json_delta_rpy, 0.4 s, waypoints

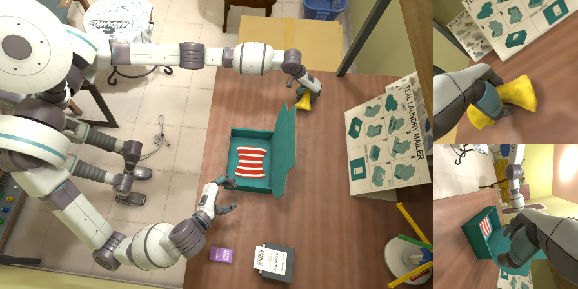R 742 -221 952, 68 28 -68, -20 96 19, 50, tips 22 23 153, 30 93 155, 5 93 155. L 1062 352 781, 1 -1 -100, -100 6 -1, 21, tips 21 -33 154, 30 -74 155, 6 -74 155. Base. Camera 750 -447 1881, -8 41 -91, 99 12 -3

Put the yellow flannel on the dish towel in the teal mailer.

{"right": {"position": {"x": 1.2, "y": 0.3, "z": -0.9}, "rotation": {"roll": 0.0, "pitch": 0.1, "yaw": 0.0}, "thumb": {"thumb_x": 0.2, "thumb_y": 0.1, "thumb_z": 0.1}, "index": {"index_x": 0.0, "index_y": -0.1, "index_z": 0.0}, "middle": {"middle_x": 0.0, "middle_y": 0.4, "middle_z": 0.2}}, "left": {"position": {"x": 1.5, "y": 0.1, "z": 32.4}, "rotation": {"roll": 0.1, "pitch": -0.4, "yaw": 0.0}, "grip": 0.00, "thumb": {"thumb_x": 2.9, "thumb_y": -27.0, "thumb_z": -8.2}, "index": {"index_x": -0.9, "index_y": 19.5, "index_z": -6.8}, "middle": {"middle_x": 0.0, "middle_y": 12.6, "middle_z": -4.4}}}
